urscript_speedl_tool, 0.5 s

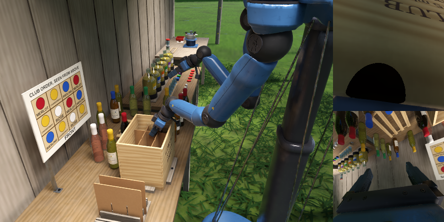R 47 468 1334, -61 63 49, -62 0 -78, 94. L -88 733 1118, -50 86 13, -21 3 -98, 6. Base. Camera 922, -1 47 88, 100 2 0

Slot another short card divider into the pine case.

speedl(in_tool([0.000, 0.000, 0.000, 0.00, 0.00, 0.00]), a=5) # right
rq_move(0) # right
speedl(in_tool([0.002, -0.001, 0.001, 0.00, 0.00, 0.00]), a=5) # left
rq_move(201) # left
set_base([0.000, 0.000, 0.000])
